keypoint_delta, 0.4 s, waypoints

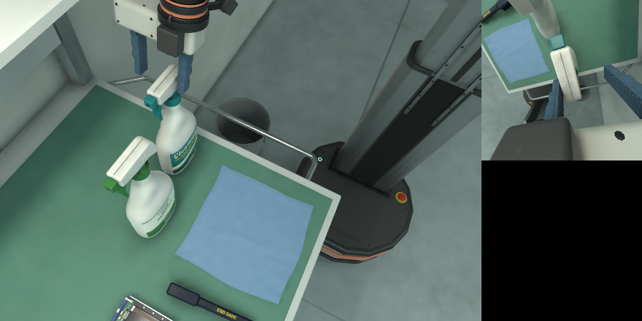R -58 455 371, -9 98 -19, -90 1 44, 68. Camera 1523, 8 89 46, 100 -9 0

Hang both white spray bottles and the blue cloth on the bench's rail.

R498500498464500518536500483
